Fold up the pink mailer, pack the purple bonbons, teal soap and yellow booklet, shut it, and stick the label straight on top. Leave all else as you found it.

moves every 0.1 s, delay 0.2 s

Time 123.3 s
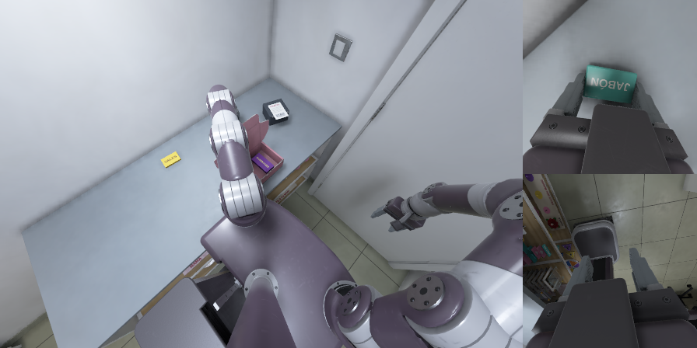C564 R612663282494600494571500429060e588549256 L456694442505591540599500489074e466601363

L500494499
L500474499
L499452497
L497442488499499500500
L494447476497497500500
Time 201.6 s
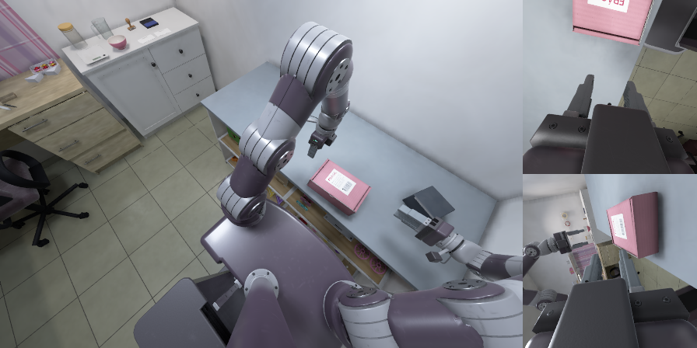C564 R623653291442530576522595478031e623577238 L554650352501600500433500426050e520540320

hold
L498499500
R498498500
R498498500
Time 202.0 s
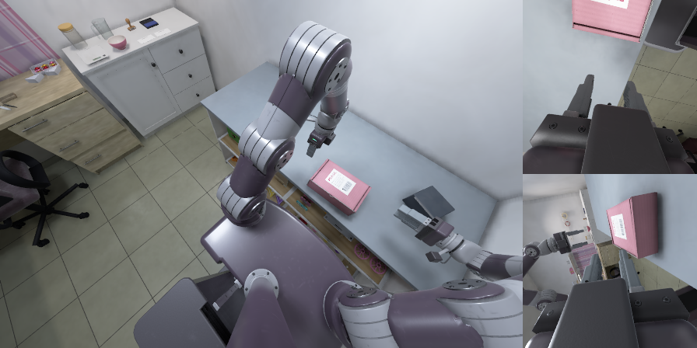C563 R622654291442530576522595478031e622577238 L554650352500600500433500426050e519540320

hold
hold
hold
hold
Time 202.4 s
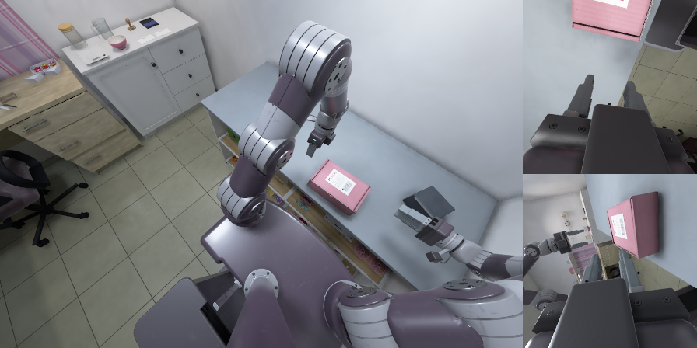C563 R622653291442531576522595478031e622576238 L554650352500600500433500426050e519540320

hold
hold
hold
hold
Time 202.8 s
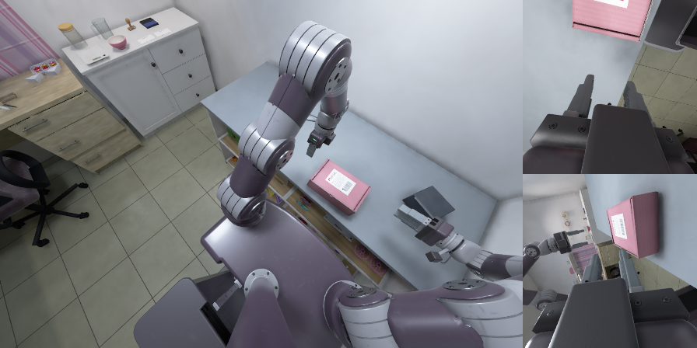C563 R622653291442531576522595478031e622576238 L554650352500600500433500426050e519540320

hold
hold
hold
hold
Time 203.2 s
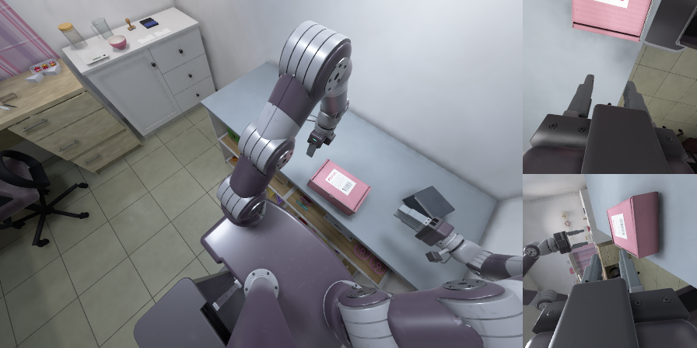C563 R622653291442531576522595478031e622576238 L554650352500600500433500426050e519540320

done
